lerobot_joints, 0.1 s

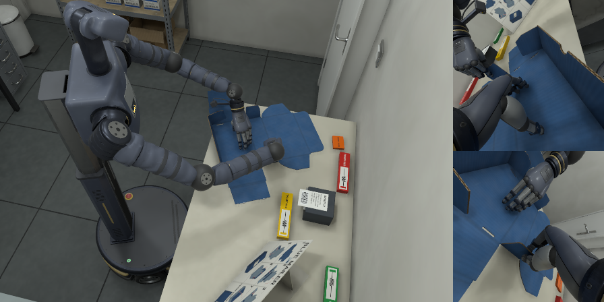R joints 52 13 -49 46 79 -60 -90, 657 -68 56, 31 3 -95, -8 100 0, 0, tips 16 39 124, 17 50 125, 6 44 68, -10 40 59, -21 39 54. L joints 40 27 -56 74 77 -58 -56, 529 83 15, 1 -1 -100, -16 99 -1, 96, tips 16 8 123, 21 -99 125, 2 -110 124, -12 -100 122, -27 -98 106. Torso joints 824. Base. Camera 303 -999 1437, 9 58 -81, 99 -15 1
{"right_j1.pos": 52.2, "right_j2.pos": 12.6, "right_j3.pos": -49.5, "right_j4.pos": 46.1, "right_j5.pos": 79.0, "right_j6.pos": -59.6, "right_j7.pos": -89.8, "right_grip.pos": 0, "right_thumb_x.pos": 15.6, "right_thumb_y.pos": 38.7, "right_thumb_z.pos": 123.9, "right_index_x.pos": 16.8, "right_index_y.pos": 49.8, "right_index_z.pos": 125.1, "right_middle_x.pos": 6.1, "right_middle_y.pos": 43.8, "right_middle_z.pos": 67.7, "right_ring_x.pos": -9.6, "right_ring_y.pos": 39.8, "right_ring_z.pos": 59.5, "right_little_x.pos": -21.1, "right_little_y.pos": 39.5, "right_little_z.pos": 54.0, "left_j1.pos": 39.8, "left_j2.pos": 26.7, "left_j3.pos": -56.0, "left_j4.pos": 73.7, "left_j5.pos": 77.1, "left_j6.pos": -57.8, "left_j7.pos": -55.8, "left_grip.pos": 100, "left_thumb_x.pos": 15.9, "left_thumb_y.pos": 8.5, "left_thumb_z.pos": 123.4, "left_index_x.pos": 20.9, "left_index_y.pos": -99.4, "left_index_z.pos": 124.9, "left_middle_x.pos": 1.7, "left_middle_y.pos": -109.8, "left_middle_z.pos": 124.1, "left_ring_x.pos": -12.2, "left_ring_y.pos": -99.6, "left_ring_z.pos": 121.9, "left_little_x.pos": -27.3, "left_little_y.pos": -97.9, "left_little_z.pos": 105.7, "t1.pos": 823.5, "forward.pos": 0.0, "left.pos": 0.0, "turn_left.pos": 0.0}

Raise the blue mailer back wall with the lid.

{"right_j1.pos": 50.7, "right_j2.pos": 17.3, "right_j3.pos": -51.9, "right_j4.pos": 55.9, "right_j5.pos": 78.9, "right_j6.pos": -59.2, "right_j7.pos": -84.2, "right_grip.pos": 0, "right_thumb_x.pos": 20.7, "right_thumb_y.pos": 78.4, "right_thumb_z.pos": 101.1, "right_index_x.pos": 26.0, "right_index_y.pos": 11.5, "right_index_z.pos": 99.4, "right_middle_x.pos": 6.1, "right_middle_y.pos": 43.8, "right_middle_z.pos": 65.2, "right_ring_x.pos": -9.6, "right_ring_y.pos": 40.8, "right_ring_z.pos": 56.9, "right_little_x.pos": -21.0, "right_little_y.pos": 40.4, "right_little_z.pos": 52.3, "left_j1.pos": 39.5, "left_j2.pos": 25.6, "left_j3.pos": -56.6, "left_j4.pos": 71.1, "left_j5.pos": 77.1, "left_j6.pos": -57.7, "left_j7.pos": -57.3, "left_grip.pos": 86, "left_thumb_x.pos": 14.7, "left_thumb_y.pos": -2.4, "left_thumb_z.pos": 125.2, "left_index_x.pos": 20.9, "left_index_y.pos": -99.7, "left_index_z.pos": 125.7, "left_middle_x.pos": 3.8, "left_middle_y.pos": -99.8, "left_middle_z.pos": 126.1, "left_ring_x.pos": -12.1, "left_ring_y.pos": -100.1, "left_ring_z.pos": 121.7, "left_little_x.pos": -27.9, "left_little_y.pos": -99.1, "left_little_z.pos": 105.0, "t1.pos": 823.5, "forward.pos": 0.0, "left.pos": 0.0, "turn_left.pos": 0.0}
